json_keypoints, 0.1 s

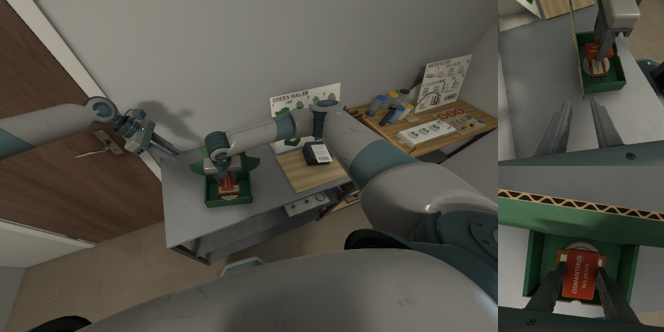R 506 -16 112, 13 -1 -99, -14 -99 0, 51. L 596 157 222, -9 -52 -85, -99 13 3, 32. Base. Head -14 54. Camera 127 -17 735, 56 -15 -81, -25 -97 0
{"right": {"points": [490.0, -14.6, 230.8, 510.7, 19.1, 112.0, 501.0, -51.5, 111.7]}, "left": {"points": [607.3, 219.6, 324.1, 570.8, 160.0, 223.1, 622.2, 153.5, 221.7]}, "base": [0.0, 0.0, 0.000], "head": [-0.251, 0.949]}

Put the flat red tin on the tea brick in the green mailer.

{"right": {"points": [489.9, -14.1, 211.9, 510.4, 17.2, 93.1, 501.2, -49.1, 92.8]}, "left": {"points": [607.4, 220.2, 323.9, 570.9, 160.7, 222.9, 622.3, 154.2, 221.4]}, "base": [0.0, 0.1, 0.000]}
